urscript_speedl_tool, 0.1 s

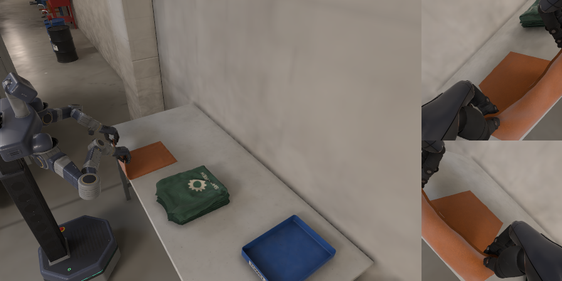R -521 1095 1305, 9 99 9, 70 -13 70, 0, tips 16 40 125, 22 52 126, 4 47 126, -12 47 121, -28 49 109. L -631 1094 1487, 12 99 4, -95 12 -29, 0, tips 15 -38 123, 22 -50 125, 6 -49 126, -12 -47 121, -28 -49 110. Base. Camera 1231, 0 59 81, 100 1 0

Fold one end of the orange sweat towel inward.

speedl(in_tool([-0.020, 0.091, 0.062, 0.12, 0.02, -0.07]), a=5) # right
rq_move(255) # right
set_thumb([0.000, 0.000, 0.000]) # right
set_index([0.000, 0.000, 0.000]) # right
set_middle([0.000, 0.000, 0.000]) # right
set_ring([0.000, 0.000, 0.000]) # right
set_little([0.000, 0.000, 0.000]) # right
speedl(in_tool([-0.022, -0.094, 0.068, -0.16, 0.06, 0.01]), a=5) # left
rq_move(255) # left
set_thumb([0.000, 0.000, 0.000]) # left
set_index([0.000, 0.000, 0.000]) # left
set_middle([0.000, 0.000, 0.000]) # left
set_ring([0.000, 0.000, 0.000]) # left
set_little([0.000, 0.000, 0.000]) # left
set_base([0.000, 0.000, 0.00])
